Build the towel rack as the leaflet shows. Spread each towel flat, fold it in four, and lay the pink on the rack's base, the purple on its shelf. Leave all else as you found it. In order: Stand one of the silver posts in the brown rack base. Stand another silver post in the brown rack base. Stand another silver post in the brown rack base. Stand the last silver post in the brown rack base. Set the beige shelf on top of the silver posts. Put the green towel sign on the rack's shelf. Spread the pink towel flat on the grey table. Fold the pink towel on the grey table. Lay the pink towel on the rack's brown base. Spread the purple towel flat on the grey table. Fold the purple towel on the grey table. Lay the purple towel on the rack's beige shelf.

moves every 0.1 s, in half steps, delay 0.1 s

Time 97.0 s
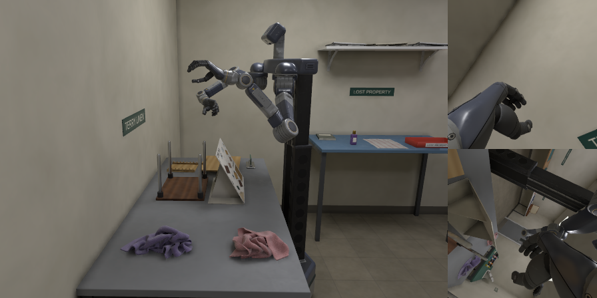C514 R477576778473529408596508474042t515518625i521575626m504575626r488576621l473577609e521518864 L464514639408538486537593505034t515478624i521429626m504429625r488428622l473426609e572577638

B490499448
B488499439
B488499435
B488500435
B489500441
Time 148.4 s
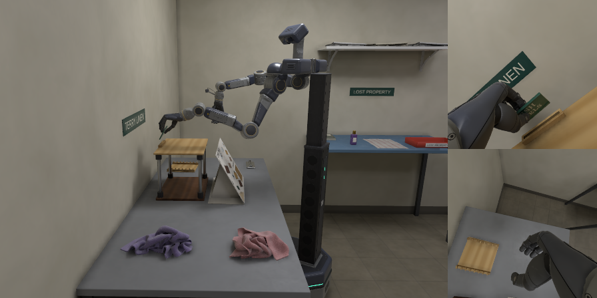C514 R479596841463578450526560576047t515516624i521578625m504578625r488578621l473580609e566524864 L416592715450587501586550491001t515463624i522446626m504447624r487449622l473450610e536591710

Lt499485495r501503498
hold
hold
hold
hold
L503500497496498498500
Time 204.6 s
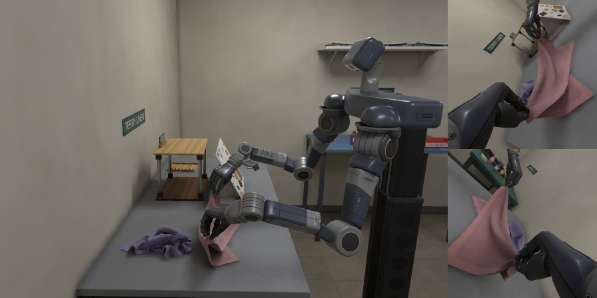C514 R491645610461592491454472416000t512537625i522551626m503552626r487547622l472549609e593623642 L488644508461592511542528414000t514458625i521452625m504446627r487453621l473451609e587627481

R458562501505500487500 L458562499497500488500
R458560501503500488500 L458560499497498488500
R460556501503502490500 L460556501497498488500
R466548500503502492500 L466548502497500490500
R476536499503500494500 L476534501497500494500
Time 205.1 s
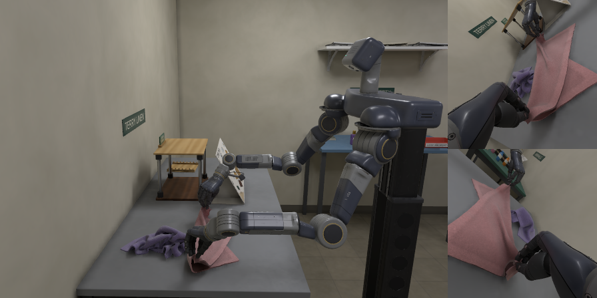C514 R479663611472596493450480415000t512537625i522551626m503552626r487547622l472549609e579616640 L476662508473596508546520413000t514458625i521452625m504446626r487453621l473451609e575620481

R486520500502500496500 L486520500498500496500
R496506500 L496508498
hold
hold
hold
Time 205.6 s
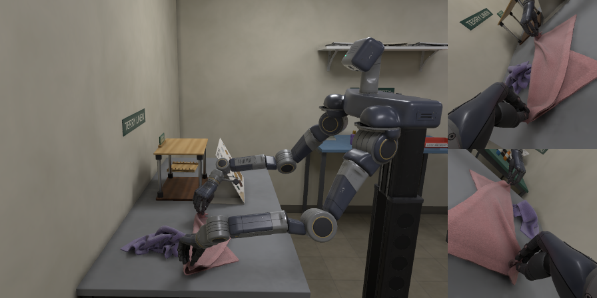C514 R476667611475597494450482415000t512537625i522551626m503552625r487547622l472549609e575614638 L473666508475597507546518413000t514458625i521452625m504446626r487453621l473451609e572618482

Rt505519493i498490496m501495498r500501500l500501500
Rt504506497i499502499m500505499r500509501l498507501
Rt503488500i500518501m500517500r499527502l498524501
R504498502t503479500i499522500m500521500r500525500l500526500
Rt501477501i499523499r501516499
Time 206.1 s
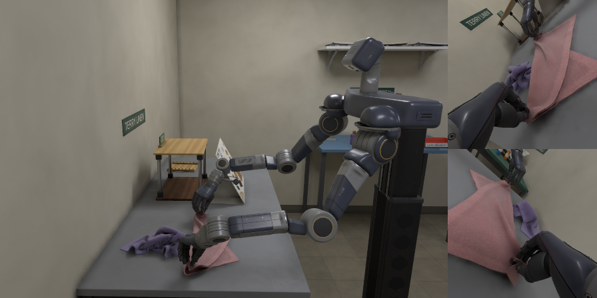C514 R476667611475597494450482415024t515528624i522566626m504567625r487569623l470570611e575614638 L473666508475597507546518413000t514458625i521452625m504446626r487453621l473451609e572618482

Rt500488500i499512499m500511500r501509498l501509499
Rm500505500l501505499
hold
hold
hold
R502498500
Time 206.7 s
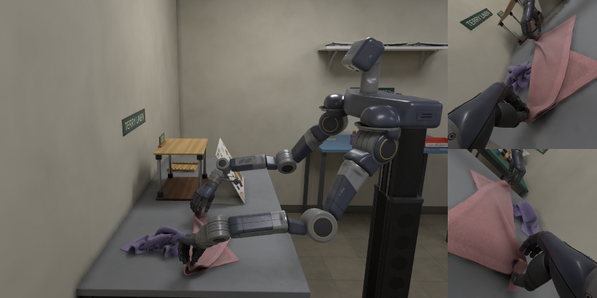C514 R476667611475597494450482415047t515515624i521578625m504577625r488578621l472580609e576614638 L473666508475597507546518413000t514458625i521452625m504446626r487453621l473451609e572618482

R502498502
hold
R502496504e495492507
R502496504
R502496504
R502496504
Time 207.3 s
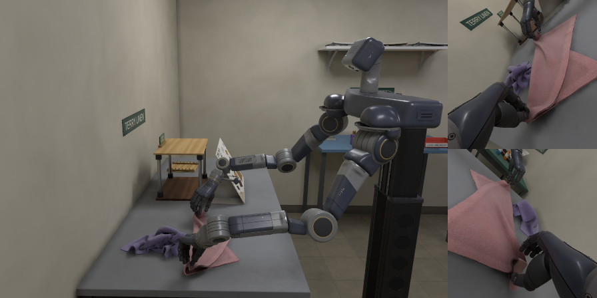C514 R476666612475597494450482415047t515515624i521578625m504577625r488578621l472580609e575614640 L473666508475597507546518413000t514458625i521452625m504446626r487453621l473451609e572618482

R503492506
R503486506
R503474510
R506462513 L502498502
R514456512500504498500 L504498503
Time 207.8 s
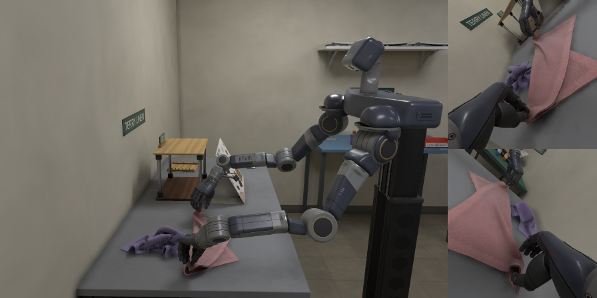C514 R476661615475597494450482415047t515515624i521578625m504577625r488578621l472580609e576613642 L473666508475597507546518413000t514458625i521452625m504446626r487453621l473451609e572618482

R527462507500508496500 L505498505
R550478498499516492500 L507498509
R573492487499526490500 L510498515
R590502477497532488500 L512498519
R597508472496534486500e588552477 L515498520
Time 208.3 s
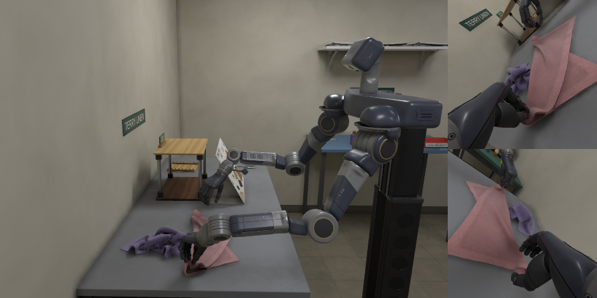C514 R492656613482598497433485427047t515515624i521578625m504577625r488578621l472580609e592622642 L475666512475597507546518413000t514458625i521452625m504446626r487453621l473451609e573620483

R597510472496534486500 L513498521
R596510474496534486500 L512500519
R592510475498532486500 L510500519
R580508478499528488500 L510498515
R558506483499520490500 L507498511
